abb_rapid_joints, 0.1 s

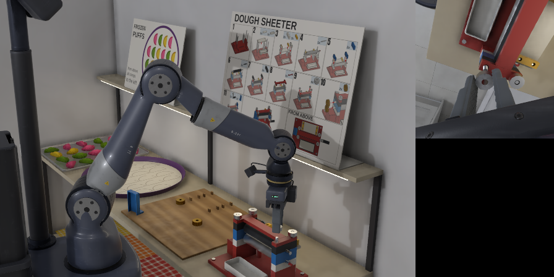R joints 24 36 78 0 66 -163, 504 -196 992, 0 0 -100, 66 75 0, 24. Torso joints 514. Base. Camera -227 -1352 1669, 40 87 -31, 91 -42 0
MoveAbsJ [24.0,36.1,78.1,0.1,65.7,-162.7], vmax, fine, tool0;
g_MoveTo 23.8;
Set_torso [514.4];
Set_base [0.0,0.0,0.0];

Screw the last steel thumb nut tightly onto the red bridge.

MoveAbsJ [23.9,36.4,78.1,0.2,65.4,-162.6], vmax, fine, tool0;
g_MoveTo 14.5;
Set_base [0.0,0.1,0.0];
